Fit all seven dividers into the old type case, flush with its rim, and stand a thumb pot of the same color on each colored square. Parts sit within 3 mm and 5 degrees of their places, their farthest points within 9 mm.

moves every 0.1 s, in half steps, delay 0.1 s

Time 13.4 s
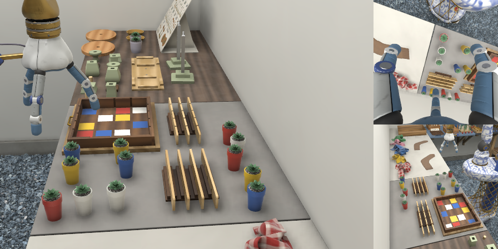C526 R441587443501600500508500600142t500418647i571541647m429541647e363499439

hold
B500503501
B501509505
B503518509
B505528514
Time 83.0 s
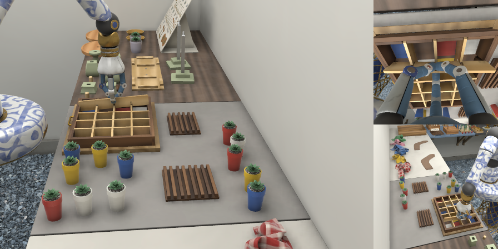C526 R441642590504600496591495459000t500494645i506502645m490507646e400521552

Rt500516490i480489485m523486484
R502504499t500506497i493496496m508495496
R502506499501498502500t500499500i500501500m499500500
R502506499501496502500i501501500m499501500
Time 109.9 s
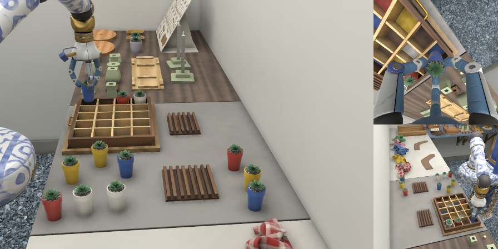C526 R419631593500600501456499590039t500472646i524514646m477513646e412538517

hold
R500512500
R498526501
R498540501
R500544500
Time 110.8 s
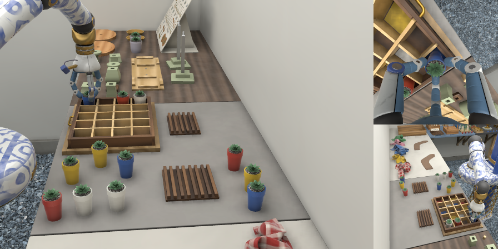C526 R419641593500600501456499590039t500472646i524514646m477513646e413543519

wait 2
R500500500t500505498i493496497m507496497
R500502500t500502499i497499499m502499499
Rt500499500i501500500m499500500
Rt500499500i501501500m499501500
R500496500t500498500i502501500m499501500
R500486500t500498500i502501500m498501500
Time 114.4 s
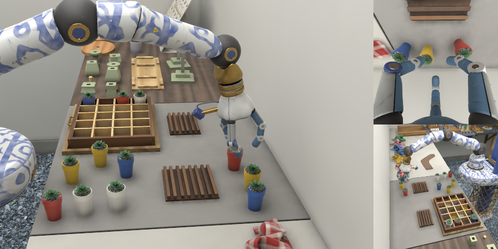C526 R543630489525597503537488592050t500467646i529517646m472516646e451551464

R520518484
R507510495
R501504502
hold
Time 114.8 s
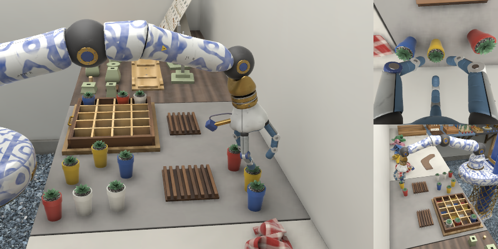C526 R549634484526596503539487591050t500467646i529517646m472516646e454560463

hold
hold
R496508500
R492520501
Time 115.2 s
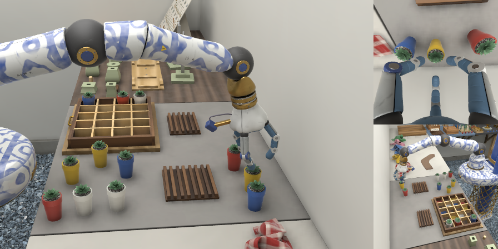C526 R549634484527596503539487591050t500467646i529517646m472516646e454560463

R492530501
R496538500
R500538500
R500530500
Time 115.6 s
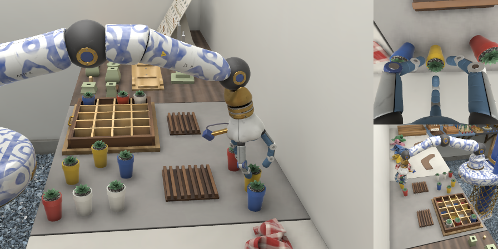C526 R547641484526596503539487591050t500467646i529517646m472516646e454560463

R500514500
hold
R500500500
hold
Rt500502500i498499500m502499500
Rt500504500i497498500m504498500
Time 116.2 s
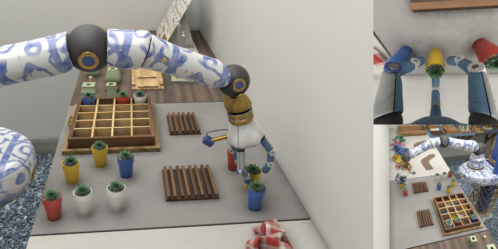C526 R548644484527596503539487591050t500467646i529517646m472516646e455562463

R500500500i497498500
R500502500t500504500i497498500m504498500
Rt500504500i497498500m500500501
Rt500501500m503498499
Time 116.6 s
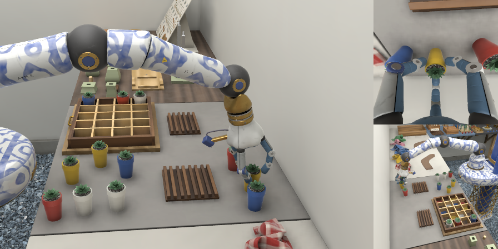C526 R548644484527596503539487591042t500471646i525515646m474515647e455562463

R500498500t500504499i494496498m508495497
R500490500t500507497i490494496m512493495
R497478503i490495496
R487456511m509495496
R475438525
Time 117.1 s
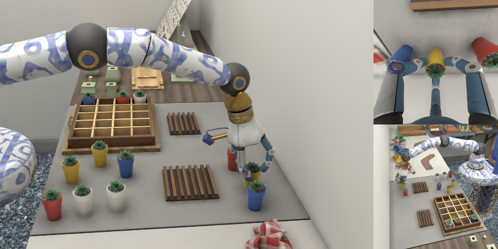C526 R547642484526596503539487591039t500472646i525514646m477513646e455561463

R454436548
R434446568499498503500
R420460582499496503500
R415474586501496502500
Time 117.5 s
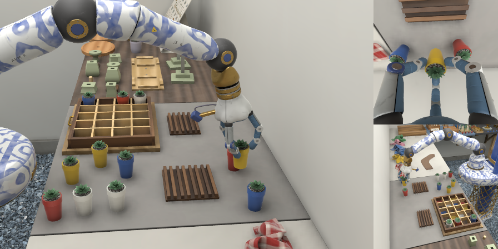C526 R538630494527596503538487591039t500472646i525514646m477513646e448545466

R414486589501496502500
R415492591499494503500
R415496591499494503500
R414498589501494502500
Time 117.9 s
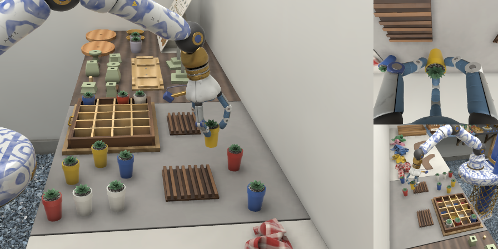C526 R519626512526597503535487593039t500472646i525514646m477513646e439532473

R415500586501496502500
R416500588500494504500
R416498588
R414498589501494502500e471490537
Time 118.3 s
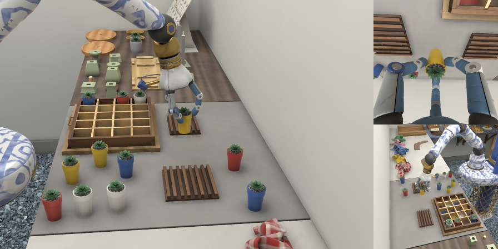C526 R501626531525597504532488594039t500472646i525514646m477514646e430527482

R414498589501494502500
R416500588501494502500
R417500590
R416500588501496502500
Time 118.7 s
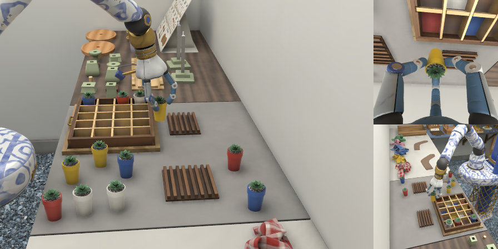C526 R482626550523597505528488595039t500472646i525514646m477514646e423525491

R415502586501494502500
R416504588501494502500
R419506585m508495497
R428508575500498500500
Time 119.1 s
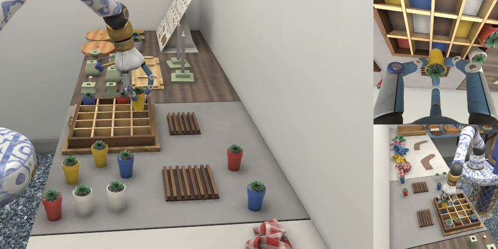C526 R463627569522597506525488596039t500472646i525514646m477514646e417527501

R444516556500498500500
R465520537
R484516519
R495508504
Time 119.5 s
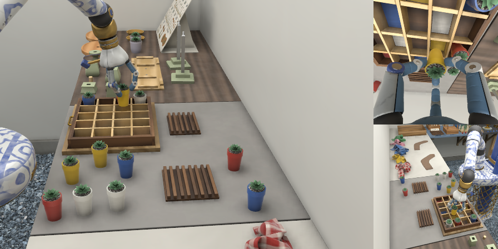C526 R450630582522597506524489596039t500472646i524514646m477513646e412531510

R500504500
R502500499
hold
hold
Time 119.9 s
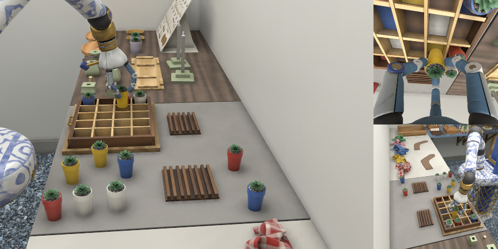C526 R450632582522597506524488596039t500472646i524514646m476513646e412532511

R500512500
R501528502
R501540502
R500542500
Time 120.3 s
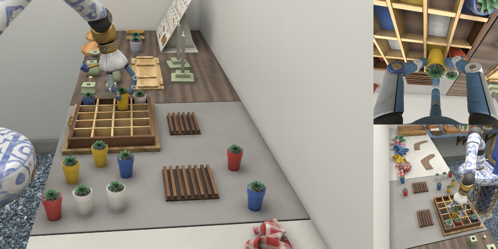C526 R450635583522597506524488596039t500472646i524514646m476513646e412533512

R499534498
R499524498
hold
hold
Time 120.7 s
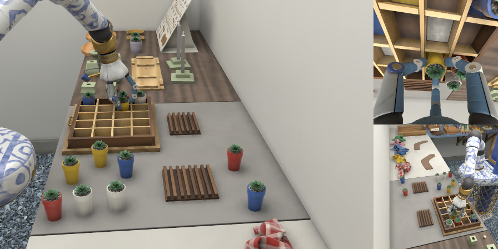C526 R450642583522597506524488596039t500472646i524514646m476513646e413537514

Ri491494496m508495498
R500500500
Rt500505498i493496497m506496498
Rt500502499i498499499m502499499
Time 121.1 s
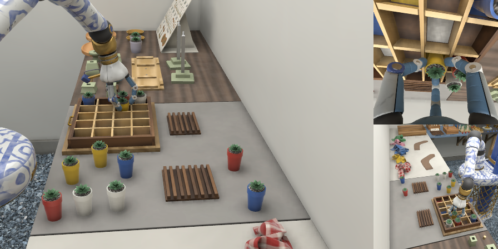C526 R450643583522597507524488596039t500472646i524514646m476513646e413537514

R502502499t500499500i500501500m500500499
Rt500499500i501501500m499501499
R500498500t500498500i502501500m499501500
R500492500t500498500m498501500
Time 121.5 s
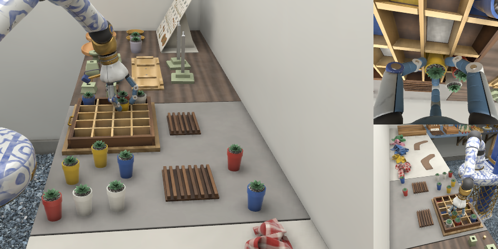C526 R450643583522597507524488596043t500470646i526515646m475514646e413537514

R500486500
R499470498i501501500m498501500
R499456496t500499500
R498454477500498500500t500499501i501501501m498501501
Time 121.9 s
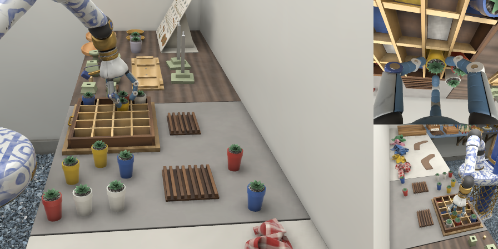C526 R450638582522597507524488596046t500469646i527515646m473515646e413535513

R499462453499498503500t500499501i501501501
R497472420497496503500
R496482394497494503500t500499500
R494488380496492506500
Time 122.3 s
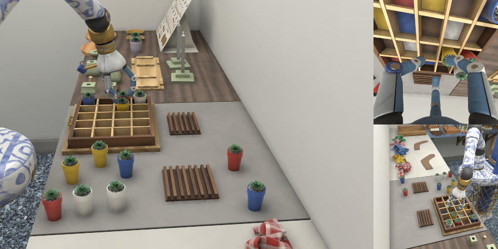C526 R449631570521598506521489597049t500467647i528517647m471516647e412526505

R496492377496492506500
R497496377496490506500
R495498376495490508500
R495500376495490508500
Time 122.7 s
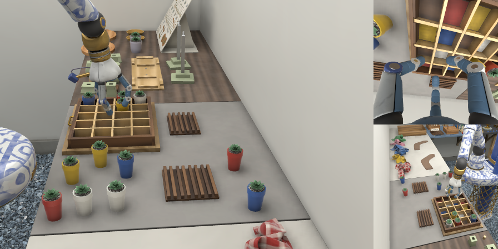C526 R449629543517598506515492599050t500467647i528517647m471516647e410514488

R496500377495488508500
R496500377495488508500
R495500376495488508500
R496500377495488508500
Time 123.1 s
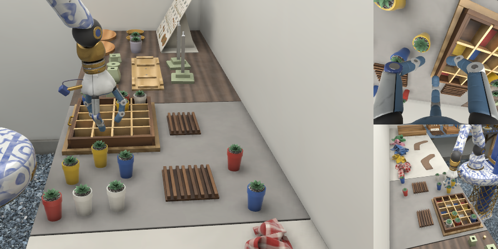C526 R449630517511599504507495600050t500467647i528517647m471516647e407508474

R496498377495490508500
R496500377497490508500
R496500377497490508500
R496502379497490508500
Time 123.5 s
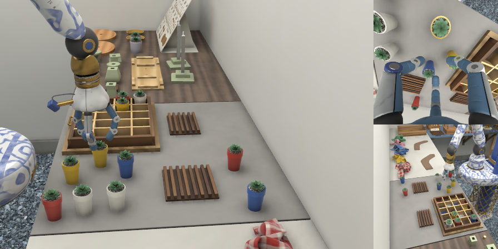C526 R448630490506600502499498600050t500467647i528517647m471516647e402504461

R495504382496490506500
R495506386498492505500
R496508394497494503500
R499514419497496503500
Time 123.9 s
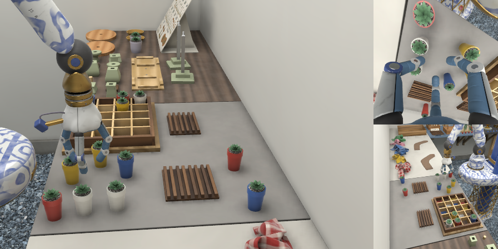C526 R447631465502600501492499600050t500467647i528517647m471516647e399503453

R500518449
R501516474
R499510492
R500504500
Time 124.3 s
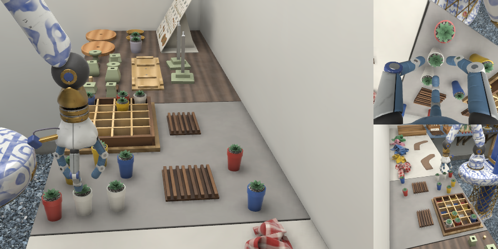C526 R447634455500600500491500600050t500467647i528517647m471516647e402504449

hold
hold
R500518500
R501538502
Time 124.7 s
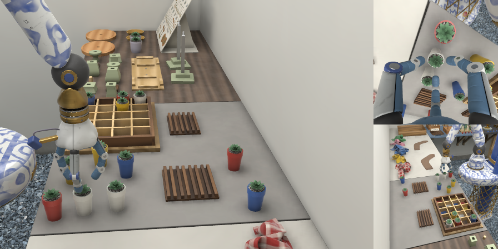C526 R447635455501600500491500600050t500467647i528517647m471516647e402504449

R501542502
R500534500
R497520499
hold
